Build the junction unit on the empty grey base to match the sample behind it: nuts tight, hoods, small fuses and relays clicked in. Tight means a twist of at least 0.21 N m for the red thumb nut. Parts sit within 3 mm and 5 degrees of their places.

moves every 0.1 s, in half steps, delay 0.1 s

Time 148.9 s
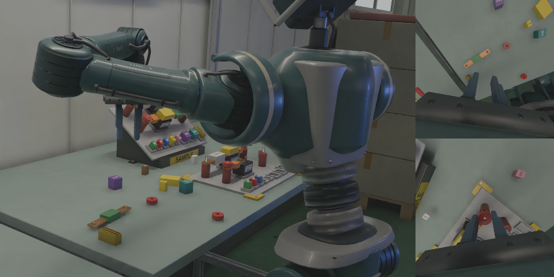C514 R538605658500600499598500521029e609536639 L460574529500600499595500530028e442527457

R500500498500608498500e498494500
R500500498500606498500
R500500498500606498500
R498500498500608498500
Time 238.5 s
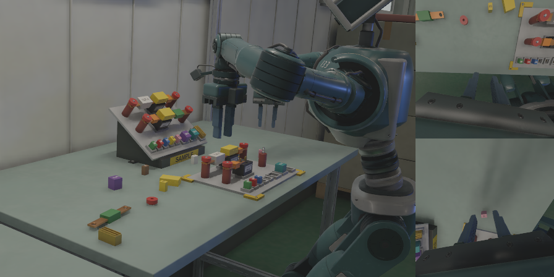C514 R559595690500600500600500492036e625535724 L514574551501600500569500572028e534527480

hold
L492504497500492500518
L481512491500484500500
L462522484500470500500
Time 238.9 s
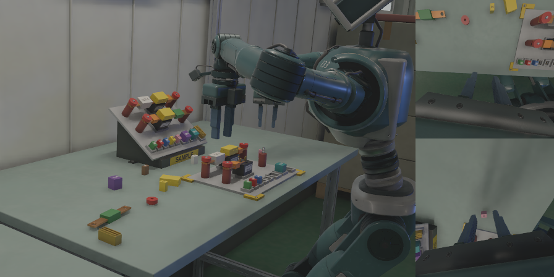C514 R559595690500600500600500492036e625535724 L513575550501600500565500576043e534527479

L447530477500456500500
L434538471500444500500
L426544468500436502500
L425546465500434502500
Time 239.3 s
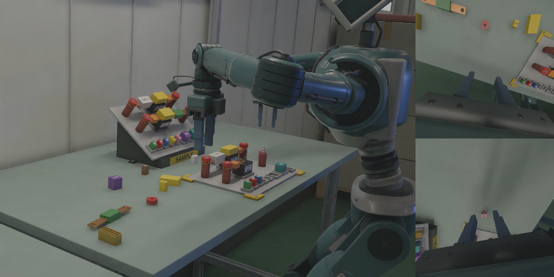C514 R559595690500600500600500492036e625535724 L499583544501600500531500595046e534531479

L425546465500436502500
L422544467500436502500e486502512
L422544467500434502500
L422544467500434502500
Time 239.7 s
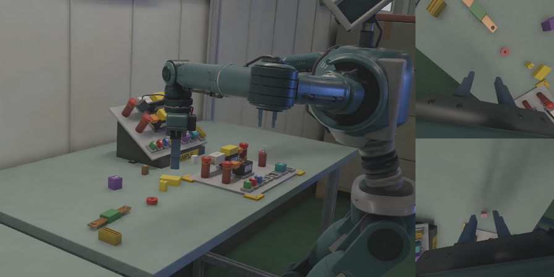C514 R559595690500600500600500492036e625535724 L485592538501600500489500599046e532532480

L424546467500434502500
L424546469500436502500
L424546469500436502500
L424544469500436502500
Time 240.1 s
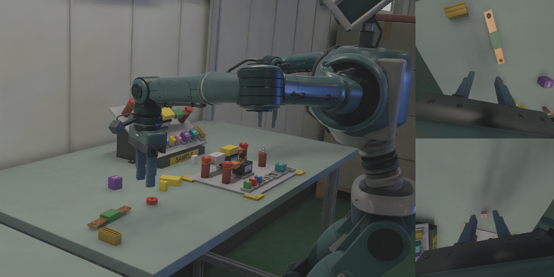C514 R559595690500600500600500492036e625535724 L469602530501600500443500582046e527534485

L426542470502438502500e468512537
L437538476502446502500e470510538
L452534482500458500500
L471530489500476500500
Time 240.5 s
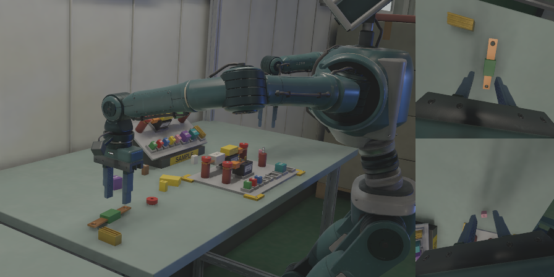C514 R559595690500600500600500492036e625535724 L453611523501600500412500548046e519537495

L487524496500490502500
L496514499500496502500
hold
hold
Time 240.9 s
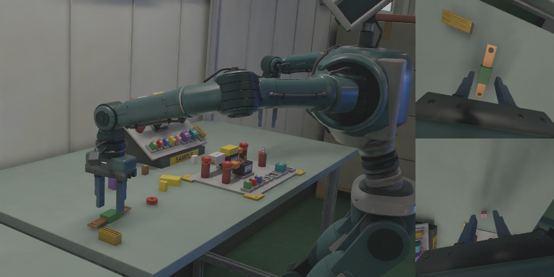C514 R559595690500600500600500492036e625535724 L451615523500600500410500544046e518539496

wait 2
L500510500
L500522500
L502530500500502500500
L502526500
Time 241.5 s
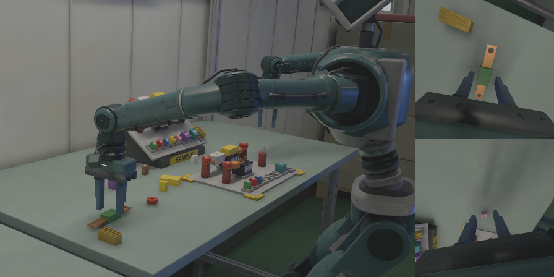C514 R559595690500600500600500492036e625535724 L451617523500600501410500544046e517540497

L502516502
hold
L500500500
L500500500500500500460
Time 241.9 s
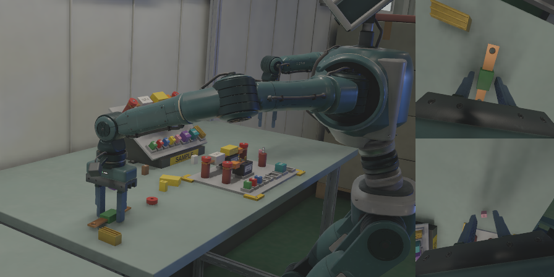C514 R559595690500600500600500492036e625535724 L452620523500600500410500545046e517541497

L500500500500500500460
L500500500500500500460
L500500500500500500464
hold
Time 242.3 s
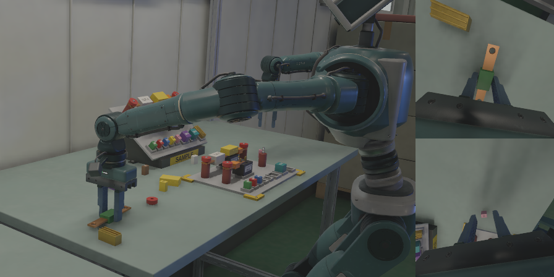C514 R559595690500600500600500492036e625535724 L452620523500600500410500545027e517541497

hold
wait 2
R495498507500502500500 L500486502500502500500
R488496514500506500500 L503472507500506500500
R475494528500512500500 L514458527500522500500
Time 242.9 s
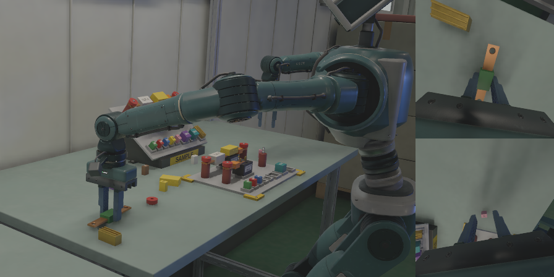C514 R558595691500600500600500491036e625535724 L452619523500600500411500546027e518540497

R463492539500516500500 L526450549500540500500
R458490546500520502500 L540446567500556500500
R460490544500520502500 L546444578500566500500
R471492532502514502500 L549444585500570500500
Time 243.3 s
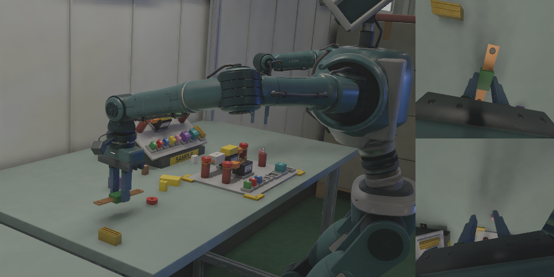C514 R551593699500600499598500478036e621534724 L458608535500600500430499572027e519535495

R480496521502508500500 L551444587500570500500e496470512
L555448586500572498500e491468521
L557454586500572498500
R500500500 L561462587500572500500
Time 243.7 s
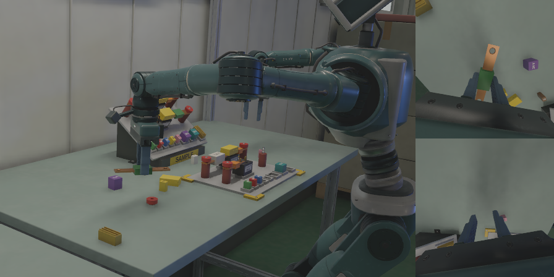C514 R547592703500600500596500473036e619533724 L468598551500600500470500595027e518531497

L563470585500570500500
L567478586500570500500
L569486584500570498500
L573494585500572498500
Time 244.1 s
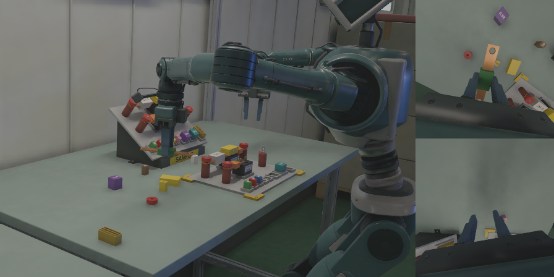C514 R547592703500600500596500473036e619533724 L483591572499600500530500596027e514527506

L578500584500570500500e478492557
L580506582500568500500e480492560
L580512582500568498500e481494568
L580514580500568498500
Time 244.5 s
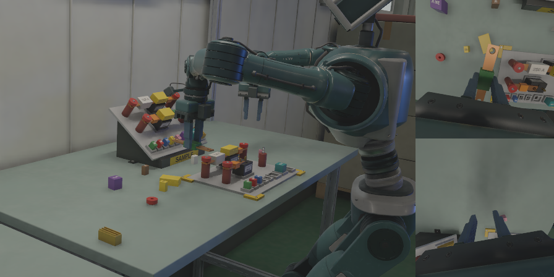C514 R547592703500600500596500474036e619533724 L500592590499600499574501568027e509525519

L580514580502568500500
L582512580502568500500
L580512578500566498500
L578512578500566498500
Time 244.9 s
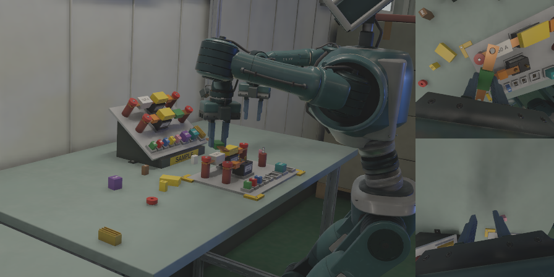C514 R547592703500600500596500474036e619533724 L517595607499600500597501523027e507527537

L580514580500568500500
L580514580500568500500
L578514578500564500500
L566512568502556500500
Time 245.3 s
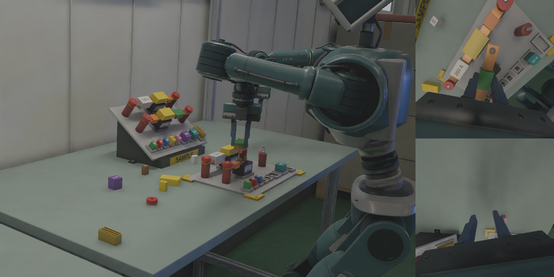C514 R547592703500600500596500474036e619533724 L534598624499600499596500473027e509530559

L552514551502544498500
L531518531502526498500
L512522514500512500500
L503516505
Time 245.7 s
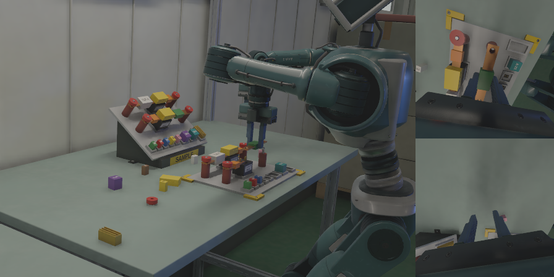C514 R547592703500600500596500474036e619533724 L543602633499600499585500448027e512533568

hold
hold
hold
L498500498
L496506497502500500500
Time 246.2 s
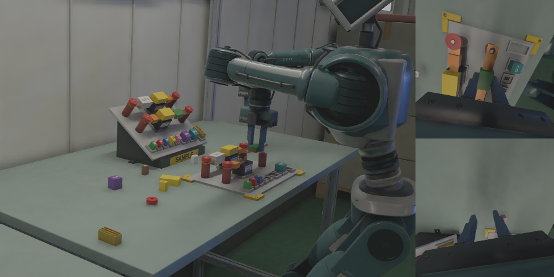C514 R547592703500600500596500474036e619533724 L544603634499600499585500447027e512533569

L496510497
L498510498
L500510498
L502510500
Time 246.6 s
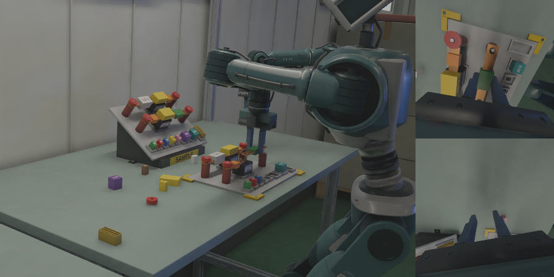C514 R547592703500600500596500473036e619533724 L543605633499600500585501447027e512534568

L500510500
L500510500
L500510500
L500512500e501502504
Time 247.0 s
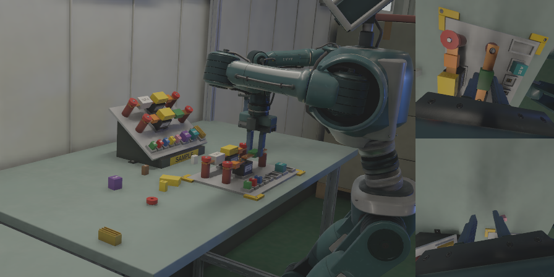C514 R547592703500600500596500473036e619533724 L543608633499600500585501447027e512536568

L500512500e501502504
L500510500e500500500
L500508500
hold
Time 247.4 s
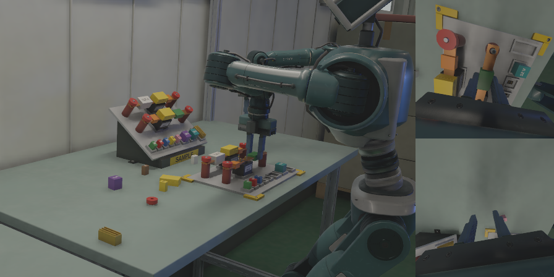C514 R547593703500600500596500473036e619533724 L543610633499600500585501447027e512536569

R500500500 L500500500
hold
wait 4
L500500500500500498512
hold
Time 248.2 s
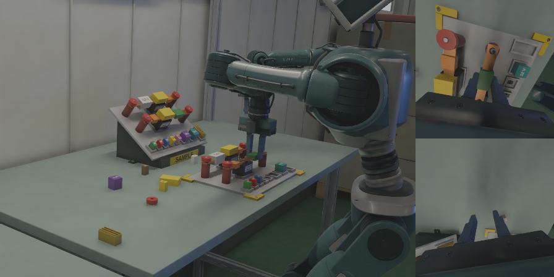C514 R547592703500600500596500474036e619533724 L543610633499600500585500447032e512536569

hold
hold
L500496500
L500484500
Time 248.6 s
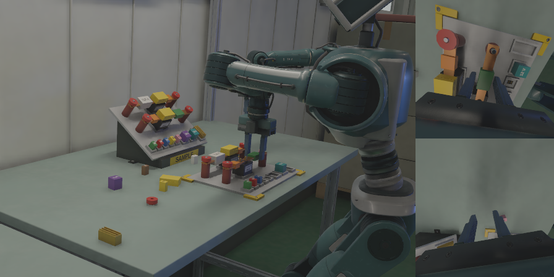C514 R547592703500600500596500473036e619533724 L543609633500600500585500447039e512536569

L496468497500496500500
L486450490500488502500
L471444481500474502513
L452458470500458500500
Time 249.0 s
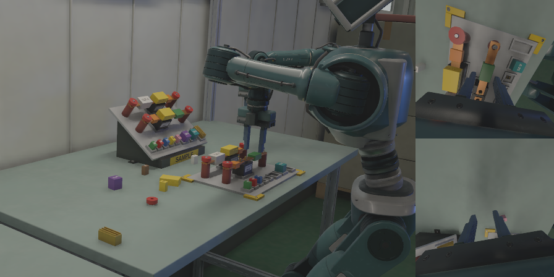C514 R547592703500600500596500473036e619533724 L540600631499600500590501456044e511530565

L436480459498444498500
L425494453500434498500
L421498451500430500500
L419500448498428500500
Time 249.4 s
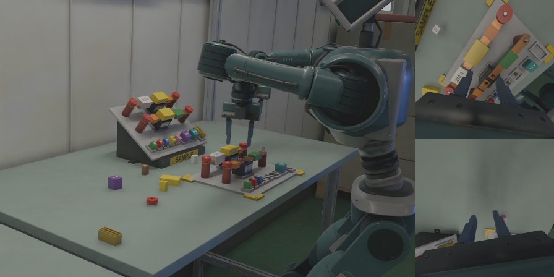C514 R547592703500600500596500474036e619533724 L527597623500600500600500494052e508529554

L417500448498428500500
L419500450500428500500
L419500450500428502500e499494443
L419502450500428502500e502492452
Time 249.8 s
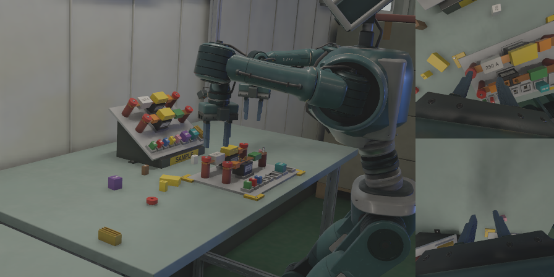C514 R547592703499600500596500474036e619533724 L510597612500600500589499546052e506529540

L419500450500428500500
L419500448500428500500
L421506451498432500500
L429522454498436500500
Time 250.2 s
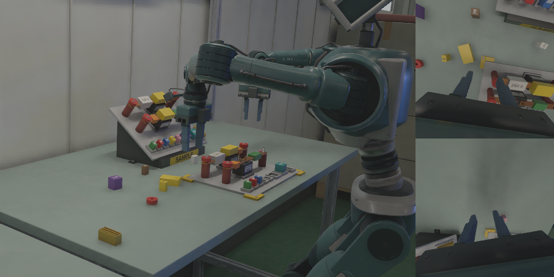C514 R547592703500600500596500474036e619533724 L493597601500600501552500585052e507528530

L441540462500446500500
L458562473500462502500
L474572484500478502500
L491558494
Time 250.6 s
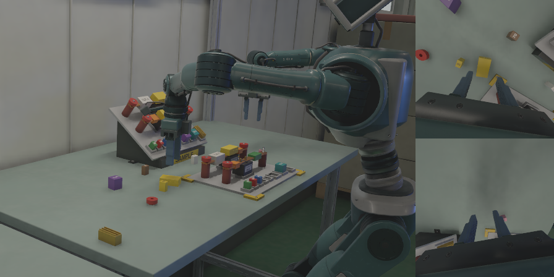C514 R547592703500600500596500474036e619533724 L481609593500600500518500598052e507535527

L498534500500498500500
L502516500
hold
hold
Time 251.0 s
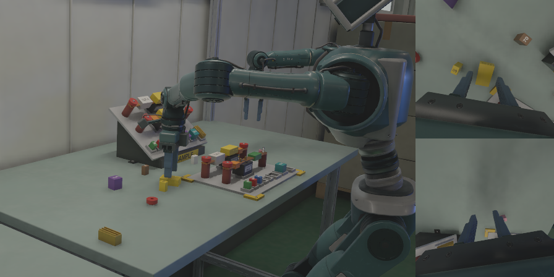C514 R547592703500600500596500474036e619533724 L481614593500600500517500598052e506537527

L500510500
L500522500
L500528498500500502500
L500526498
L502516500502500500500
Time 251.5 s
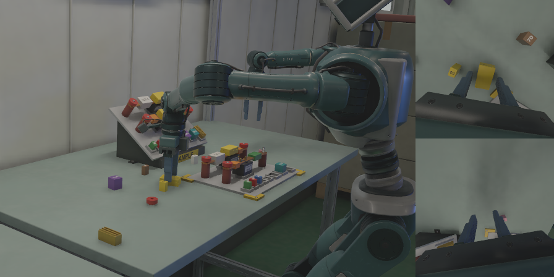C514 R547592703500600500596500474036e619533724 L481618593499600500517500598052e506540528

hold
hold
L500498500500500500460
L500500500500500500460
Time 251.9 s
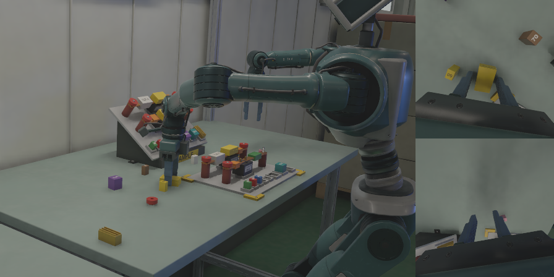C514 R547592703500600500596500474036e619533724 L481620593500600501517500598052e506540527

L500500500500500500460
L500500500500500500460
L500500500500500500466
hold
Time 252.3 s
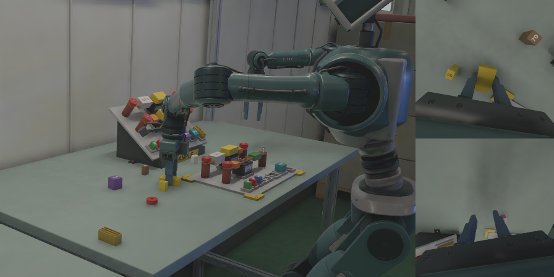C514 R547592703500600500596500474036e619533724 L481620593500600501517500598033e506540527

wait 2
L500486502
L502470502500504500500e500480502
L509450510500520500500e502466500
L517432517500538500500e501464504
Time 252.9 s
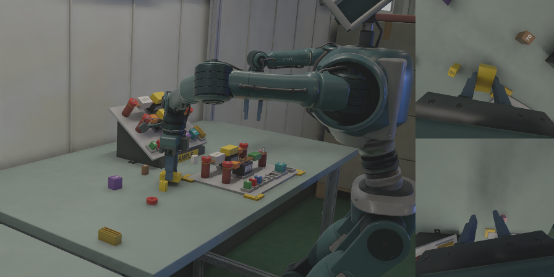C514 R547592703500600500596500474036e619533724 L481615593500600501520500598033e506538527

L524418526498556500500
L531410531498566502500
L539422533500570500500
L545434532500572500500
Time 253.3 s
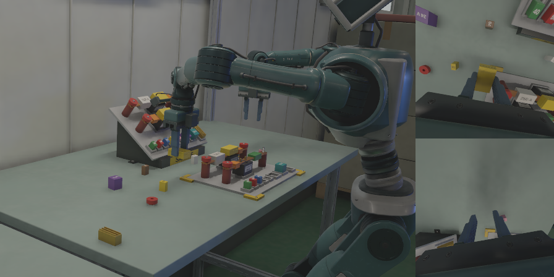C514 R547592703500600500596500473036e619533724 L487598599499600500559501581033e507530529

L556454531498572500500
L564472531498570500500
L576494531500572498500
L582510530500572498500
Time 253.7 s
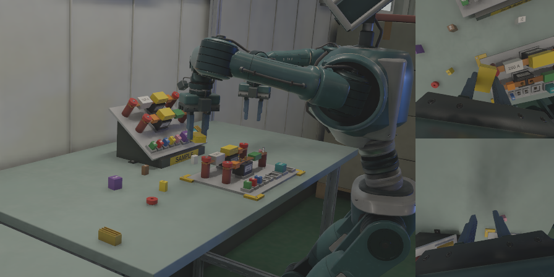C514 R547592703500600500596500473036e619533724 L502590607499600500594501533033e507526533

L586520530500570500500e498502534
L588522531500570500500
L588522531500570500500
L586522530500568498500
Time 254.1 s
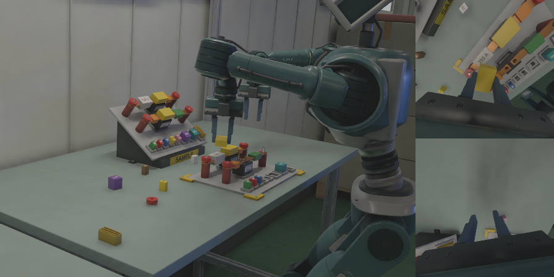C514 R547592703500600500596500474036e619533724 L518594612499600500599501487033e507526539

L573520524500558498500
L556520517500544498500
L533522511500526500500
L515524507500512500500
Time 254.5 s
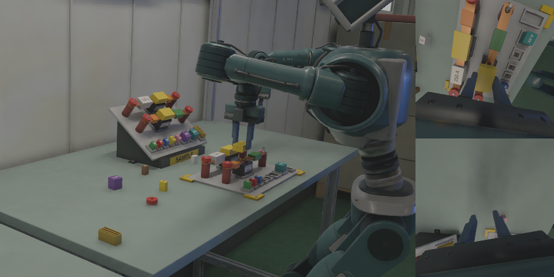C514 R547592703500600500596500474036e619533724 L533599617499600500586500449033e507530550

L506518503500504500500
L500506500
hold
hold
hold
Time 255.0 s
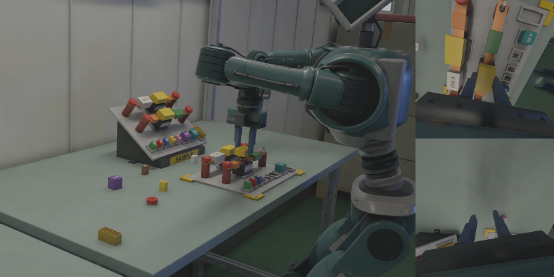C514 R547592703500600500596500474036e619533724 L533601618499600500585500447033e507531550

L500502500
L500506498500502498500
L501510496
L499512496
L498512498
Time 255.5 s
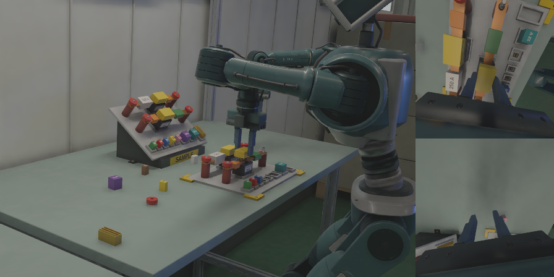C514 R547592703500600500596500474036e619533724 L533602617500600500584500446033e507532550

L500512500
L500512502
L500512500
L500512500
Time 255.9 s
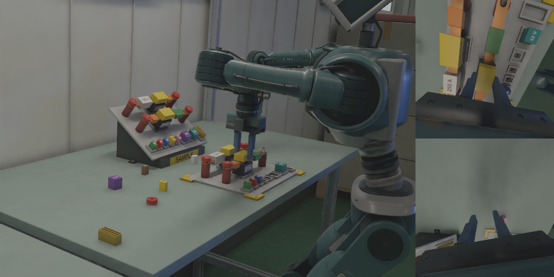C514 R547592703500600500596500473036e619533724 L533606617500600500584500447033e507534550

L500510500
L500516500
L500520500
L500522500
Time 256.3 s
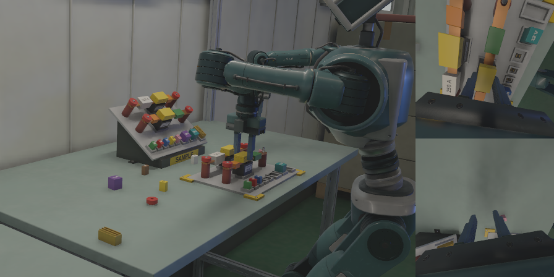C514 R547592703499600500596501474036e619533724 L533606617500600500585500447033e507534550

L500516500
L500510500
L500506500
L500500500
L500498500
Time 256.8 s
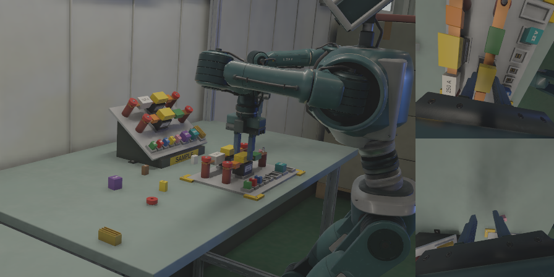C514 R547593703500600500596500474036e619533724 L533606617500600500584500447033e507534550

hold
hold
L500498500500500500510
L500498500500500500509
hold
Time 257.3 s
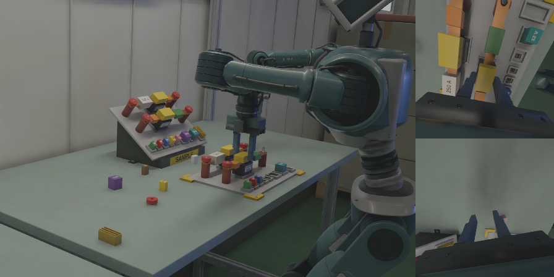C514 R547592703500600500596500474036e619533724 L533606617500600500585500447042e507534550

hold
L500494500
L500482498
L495470493500496500500
L483460481500488500500e501468472
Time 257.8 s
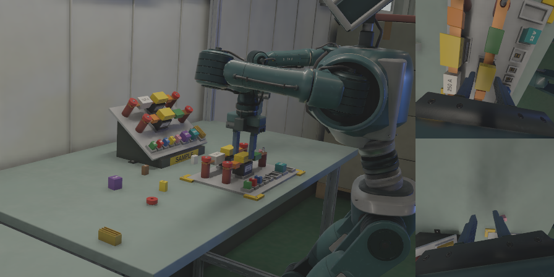C514 R547592703500600500596500474036e619533724 L533603617500600500585500447042e507532549

L465462464500476500505e500468451
L445476442498464500500e498482425
L431492428498454500500
L424500421500448500500
